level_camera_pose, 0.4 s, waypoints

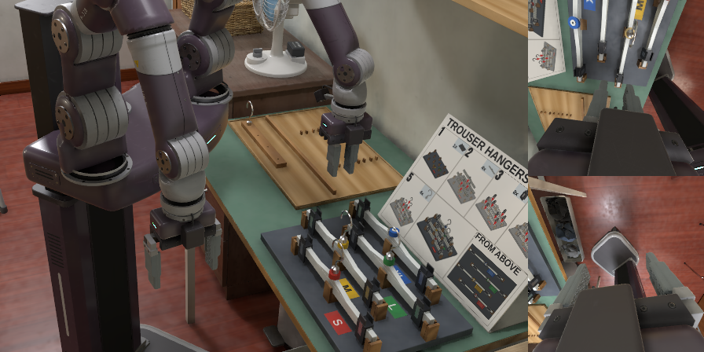R -94 720 839, 0 100 1, -86 0 -52, 94. L 202 706 1168, 1 100 -1, -93 0 -37, 28. Base. Camera 931, 3 53 85, 100 -6 0
R476680460500600501414500448094 L550676542501600499407500463028 B500500500

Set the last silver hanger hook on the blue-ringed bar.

R477680460500600500414500448094 L544681578500600500407500463028
